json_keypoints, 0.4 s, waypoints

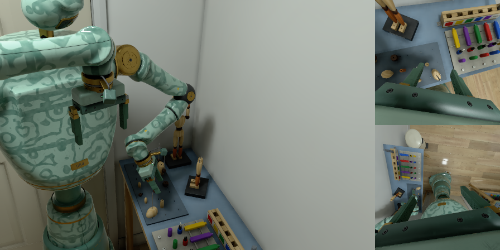R 348 -18 645, 0 1 -100, 0 -100 -1, 110. L 167 311 169, 33 31 -89, 70 -71 1, 66. Base. Camera 965 -336 1080, -61 60 -51, 67 74 7
{"right": {"points": [347.9, -18.9, 765.4, 347.9, 46.7, 645.7, 347.9, -83.3, 645.0]}, "left": {"points": [128.0, 273.6, 276.3, 197.6, 280.4, 169.7, 136.9, 341.7, 168.9]}, "base": [0.0, 0.0, 0.000]}

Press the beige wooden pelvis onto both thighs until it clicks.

{"right": {"points": [348.0, -18.8, 765.3, 347.9, 46.8, 645.7, 347.9, -83.2, 645.0]}, "left": {"points": [108.0, 277.8, 235.9, 176.5, 255.0, 130.8, 147.6, 336.2, 129.7]}, "base": [0.0, 0.2, 0.000]}
